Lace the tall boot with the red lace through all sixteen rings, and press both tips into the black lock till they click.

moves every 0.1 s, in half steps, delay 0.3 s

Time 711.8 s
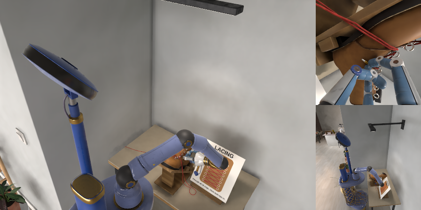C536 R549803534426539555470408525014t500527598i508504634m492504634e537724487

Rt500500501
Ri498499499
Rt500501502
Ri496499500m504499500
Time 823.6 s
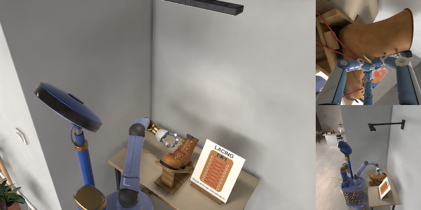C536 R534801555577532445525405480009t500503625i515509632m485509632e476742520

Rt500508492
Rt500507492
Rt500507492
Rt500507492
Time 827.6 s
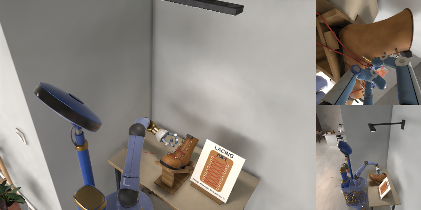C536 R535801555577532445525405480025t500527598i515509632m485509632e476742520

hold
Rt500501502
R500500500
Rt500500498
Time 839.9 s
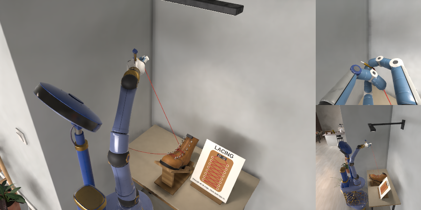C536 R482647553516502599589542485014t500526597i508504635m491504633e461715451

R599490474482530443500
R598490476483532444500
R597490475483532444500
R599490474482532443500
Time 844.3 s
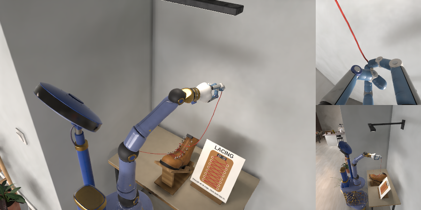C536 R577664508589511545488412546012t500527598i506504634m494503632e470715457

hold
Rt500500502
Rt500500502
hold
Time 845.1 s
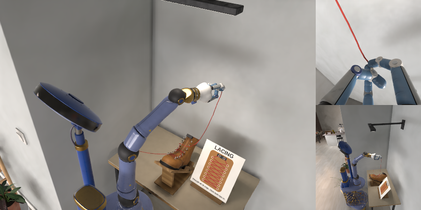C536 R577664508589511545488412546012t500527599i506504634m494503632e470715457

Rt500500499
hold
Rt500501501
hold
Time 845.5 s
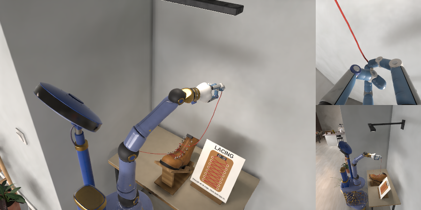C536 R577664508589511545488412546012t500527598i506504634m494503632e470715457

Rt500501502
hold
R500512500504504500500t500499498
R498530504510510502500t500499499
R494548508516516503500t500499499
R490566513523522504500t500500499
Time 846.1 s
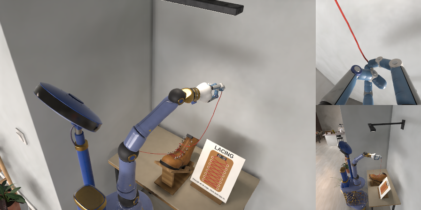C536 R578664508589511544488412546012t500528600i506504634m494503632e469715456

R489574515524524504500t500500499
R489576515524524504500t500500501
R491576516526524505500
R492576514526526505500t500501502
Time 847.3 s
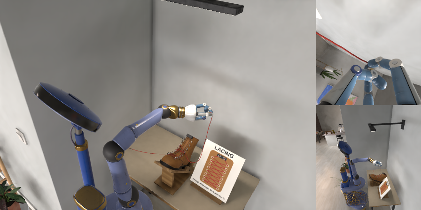C536 R572708516600507498507400501012t500527598i506504634m494503632e456715459

R486574522500534500500
R486574522500534500500t500500502
R488574523500534500500t500501502
R486572522499534502500t500501501
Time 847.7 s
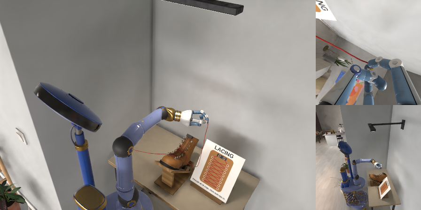C536 R569726519596507472506400498012t500527598i506504634m494503632e470715466

R479572528499532502500t500500498
R472568533498528499500t500499499
R464558536498520499500t500499499
R457550542499514502500t500499499e515528564
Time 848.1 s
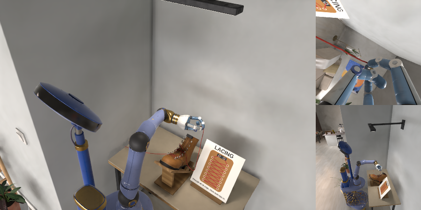C536 R566739523588507453506400496012t500528600i506504634m494503632e487720479

R454544545499510502500t500500499e494524563
R451542546500508500500e482524564
R454540545500508500500t500501501e472524562
R452540544500506500500e461524562
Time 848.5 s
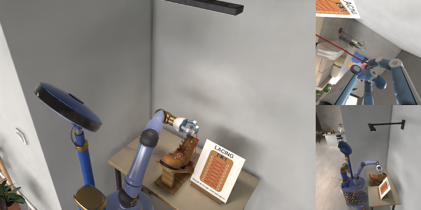C536 R557751531581507442505400496011t500527598i506504634m494503632e492726492

R453544542500504500500t500501502e459524556
R453546540e464524552
R455548537t500499499e468526547
R456548535t500499499e470526543
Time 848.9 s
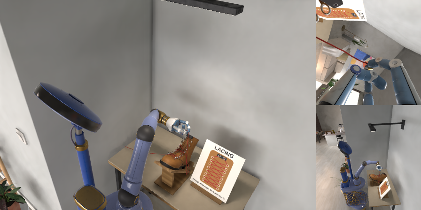C536 R547760541579507439505400496012t500528599i506504634m494503632e485731505

R462546531e472526538
R472542523501500503500t500500499e473522530
R480538515503500503500e476518524
R483536512505500504500t500501500e478514519
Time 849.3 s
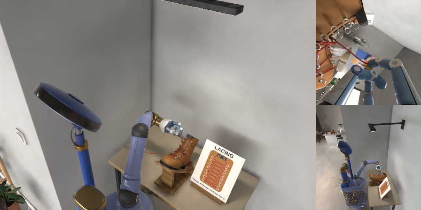C536 R537771550578507438505400496012t500527598i506504634m494503632e478736514

R487536509504500506500t500500501e479512517
R489536510504500506500t500500502e477514516
R490534508t500500502e477514516
R490530507503500503500e478512514
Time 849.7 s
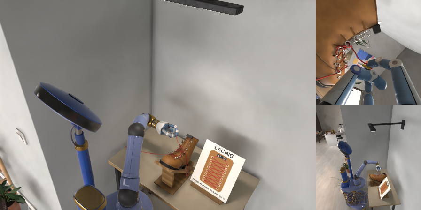C536 R533779553578510438507400494012t500528598i506504634m494503632e473740519

R494522504503500503500t500499498e483508508
Rt500499499
Rt500499498
hold
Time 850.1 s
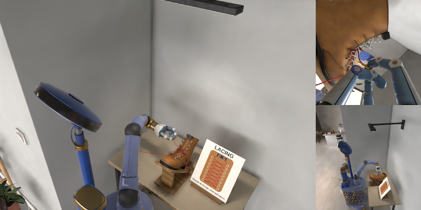C536 R531786554578513438510401492012t500527600i506504634m494503632e469743522

Rt500500499
hold
Rt500501501
Rt500501502
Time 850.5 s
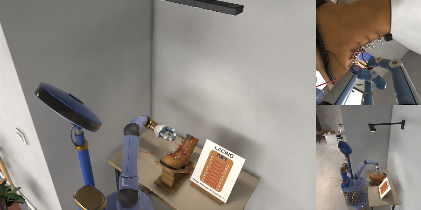C536 R531787554578514439511401491011t500527598i506504634m493503632e469743521

Rt500501502
hold
R501506498t500499501
R505516494498500499500
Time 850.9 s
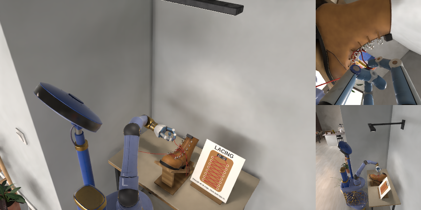C536 R531786554578514439511401491012t500527599i506504634m493503632e469743521

R509524491
R509526491499500497500
R509526491499500497500t500500499
R509526491497500497500
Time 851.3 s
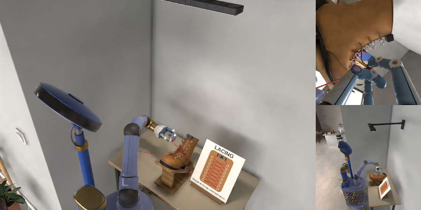C536 R532789554578513438510401492012t500527600i506504634m493503632e469743522

R508518493
R503508497t500500499
hold
hold
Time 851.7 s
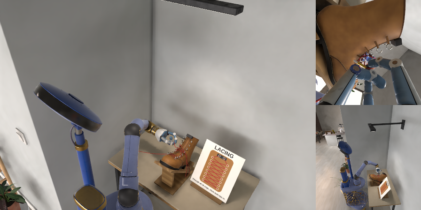C536 R534794552578510438508401494012t500527599i506504634m493503632e469745524

hold
Rt500499500i499499500m501500500
Ri503501502m498502502
hold
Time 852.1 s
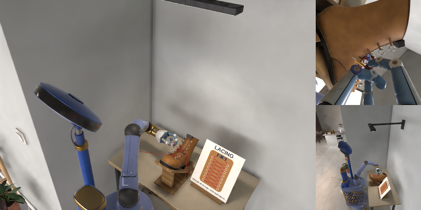C536 R534795552578510438508401494012t500527598i506504634m493503632e469745524

Rt500500499m498502502
Ri502502502m498501502
Rt500501499i502502502m498501502
Rt500501500i502502502m498501502
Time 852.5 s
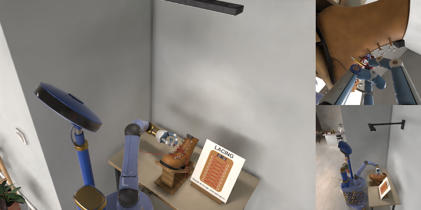C536 R534795552578510438508401494014t500526598i508505636m492505634e469745524

Rt500501501i503501502m498501502
Rt500501502i503501502m498501502
Rt500500501m497501502
Rt500499500i503502501m497501501
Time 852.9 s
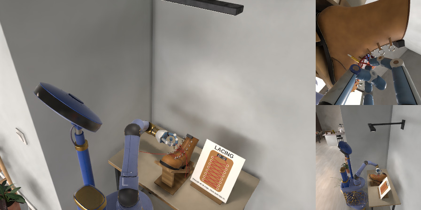C536 R534795552578510438508401494018t500527598i511507638m490506636e469745524

Rt500499501i503502502m497502502
Rt500499500
R497502501t500492512i490494493m509495494
R487516509498502499500t500467531i494497492m505498494
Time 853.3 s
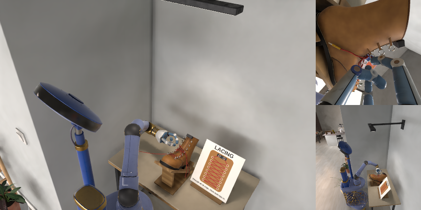C536 R534795552578510438508401494022t500527599i514508639m487507638e469745524

R475534517497504497500t500463529i501500493m499501494e475538531
R475562517496506494500t500465521i507504497m493504498e464558541
R482582511496504494500e467568544
R494578504497502497500t500490504e483558534
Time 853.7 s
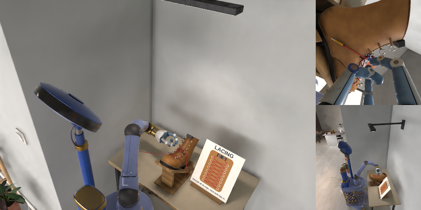C536 R532797553577510437508400494003t500510620i508505634m492505634e467749527

R501554498t500496501
R503530497
hold
hold
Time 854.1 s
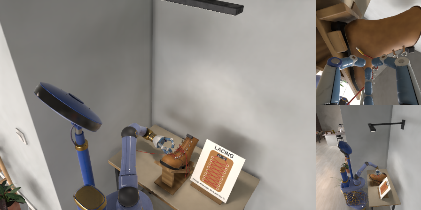C536 R529813555576505435504400497019t500482633i515509633m485509633e463761534

hold
hold
hold
hold
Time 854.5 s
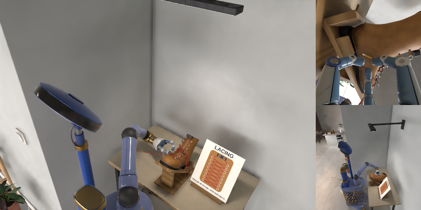C536 R529815555576505435504400496020t500482633i516509633m485509633e463761534

Rt500504504
hold
Rt500509497
Rt500510495
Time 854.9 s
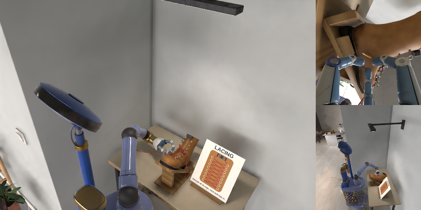C536 R529815555576506435504400496020t500482633i516509633m485509633e463761534

Rt500510495
Rt500510495
Rt500510494
Rt500509494
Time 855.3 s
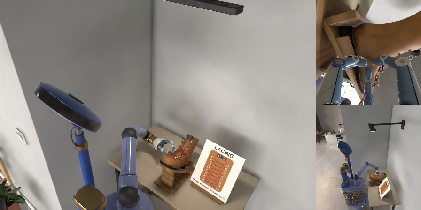C536 R529815555576506435504400496012t500493631i516509633m485509633e463761534

Rt500509493
Rt500509493
Rt500508493
Rt500508492
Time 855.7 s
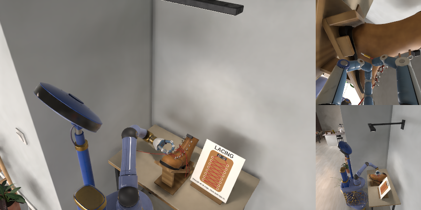C536 R529815555576506435504400496011t500505624i516509633m485509633e463761534

Rt500508492
Rt500507492
Rt500507492
R502502496t500506491
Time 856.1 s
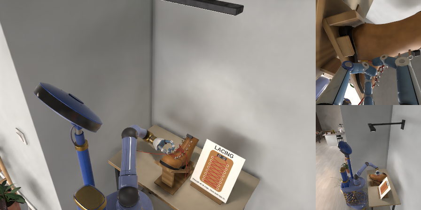C536 R529815555576506435504400496018t500515615i516509633m485509633e463761534

R509510484t500506492
R515516476t500506492
R517514477t500504494
R514506482500502500500
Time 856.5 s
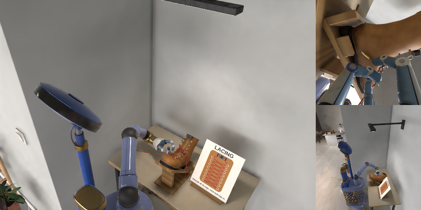C536 R530815554576506435504400496022t500522606i516509633m485509633e464761534

R509502491t500501499
Rt500501501
Rt500501502
hold
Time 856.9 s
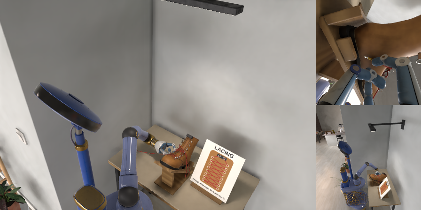C536 R533817550575505435504400497026t500527599i516509633m485509633e465761534

Rt500499499
R503500499t500499499
Rt500499499
R503500497t500500498
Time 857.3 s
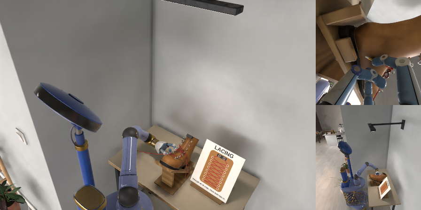C536 R533818550575505435504400496026t500528601i516509633m485509633e465761534

R503498497
R503498497t500500499
Rt500500501
R502500496
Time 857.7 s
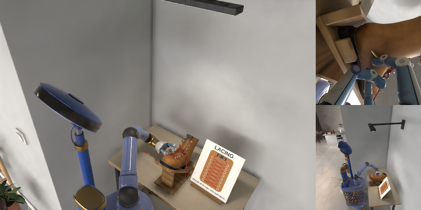C536 R533818549575505435504400496026t500527598i516509633m485509633e465760534

R503500497t500501502
hold
Rt500500498
Rt500499499
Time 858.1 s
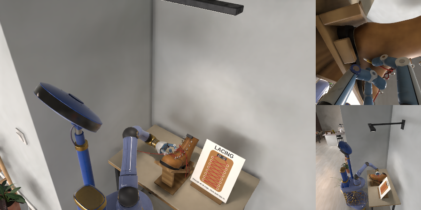C536 R534818549575505435504400496026t500527599i516509632m485509633e465760534

hold
Rt500499499
Rt500500499
hold
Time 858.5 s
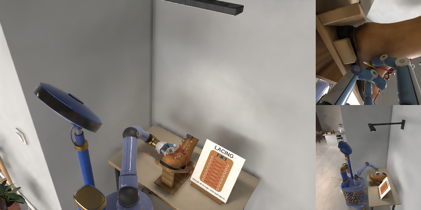C536 R534818549575505434504400496026t500527598i516509632m485509633e465760534

R497500501t500501501
R497498503500498500500t500501502
R497492503
R497486501
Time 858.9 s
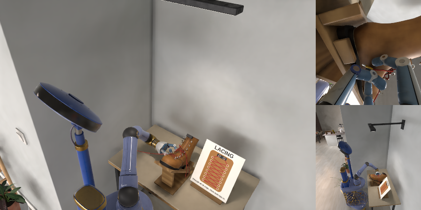C536 R534818549575505434504400496026t500527597i516509632m485509633e465760534

R501490498t500499499
R503496497t500499499
R506498496
Rt500500499
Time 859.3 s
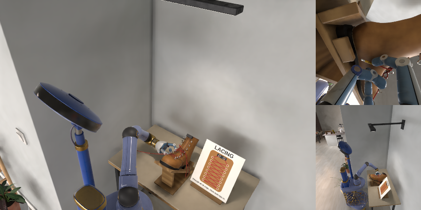C536 R533816549576505435504400496026t500528599i516509632m485509633e465759533

hold
R501500498
Rt500500501
Rt500500502
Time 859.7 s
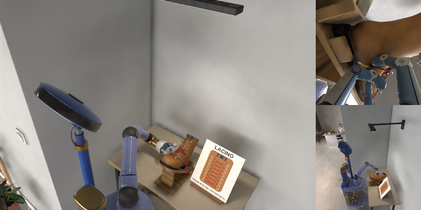C536 R534816549576505435504400496026t500527598i516509632m485509633e465759533

hold
hold
R497500501t500500498
R496502505
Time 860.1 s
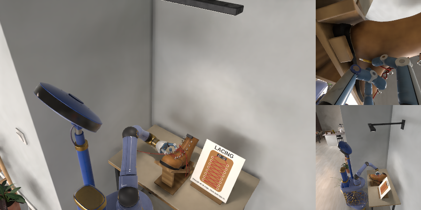C536 R534816549576505435504400497025t500527599i516509632m485509632e465759533

R500506509
R507510510
R508508506
R504504500t500500501
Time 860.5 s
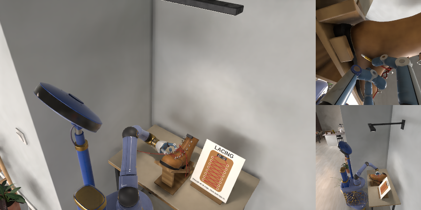C536 R534816549576505435504400497026t500527598i516509632m485509633e465760533

R503500497
R503500497t500500502
hold
hold
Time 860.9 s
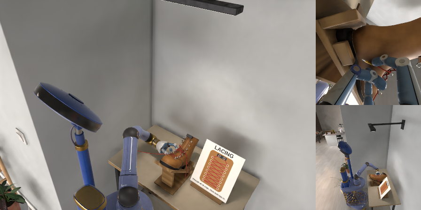C536 R535817550576505435504400497026t500527598i516509632m485509633e465761534

Rt500500498
Rt500499498
Ri497498501m503498501
hold
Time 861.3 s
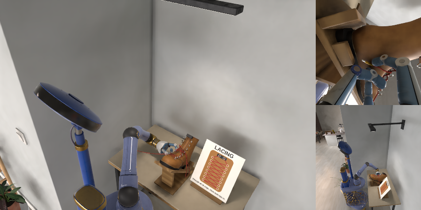C536 R535818550576505435504400497026t500527599i516509632m485509633e465761534

Ri496498501m503498501
Rt500501501i496498500m503498501
Ri495498499m503498501
Rt500501501i495497498m503498500
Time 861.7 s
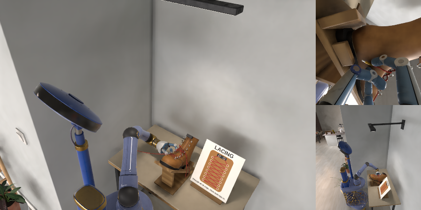C536 R535818550576505435504400497021t500526597i513507634m487507633e465761534

Rt500501502i495497498m504498500
Ri495497498m504498499
Rt500499499i495497498
Rt500499499
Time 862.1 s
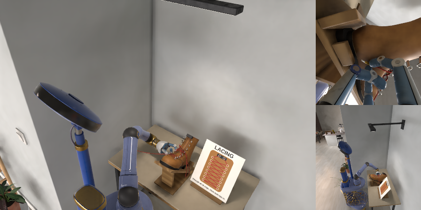C536 R535818550576505435504400497016t500527599i508505633m491505634e465761534

Ri495499497
Rt500500499m502499500
hold
hold
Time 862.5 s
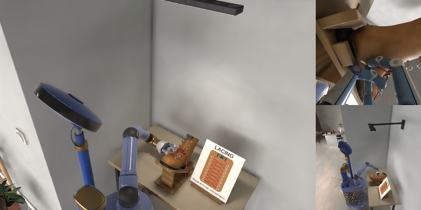C536 R535818550576505435504400497014t500527599i508503633m492504633e465761534

R497498501t500500501
R494498504
R493496506
R493494506t500501501
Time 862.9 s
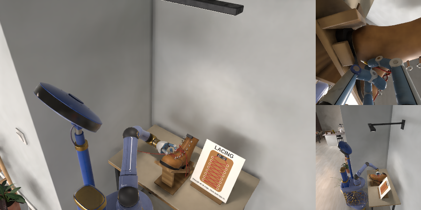C536 R535817550576505435504400497014t500527598i508503633m492504634e465761534

R492494507t500500499
R492494507
hold
hold
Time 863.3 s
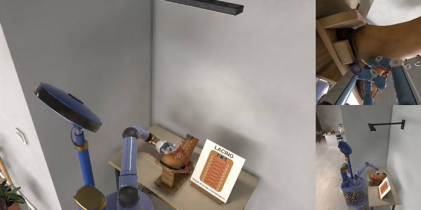C536 R534817551576505435504400497014t500527599i508503633m491503634e465761534

hold
R490484507509498513500
R481466513520494524500
R476450515530492535500
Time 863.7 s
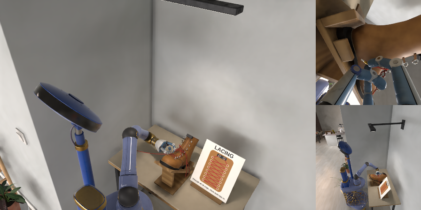C536 R533816552576505435504400496013t500527598i508503633m491503634e464761534

R475444517535492540500
R482438510540490542500
R495436502544490544500
R502434496546490545500
